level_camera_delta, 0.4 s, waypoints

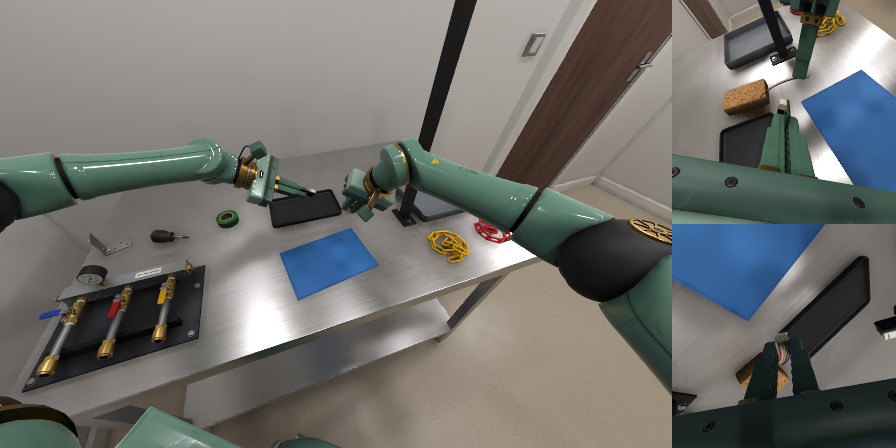R 37 380 451, -40 83 40, -90 -45 2, 14. L -88 339 459, 83 52 21, -7 47 -88, 2. Camera 1282, 0 70 71, 100 0 0

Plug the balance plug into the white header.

R518486528500520514495 L567529503469516504498
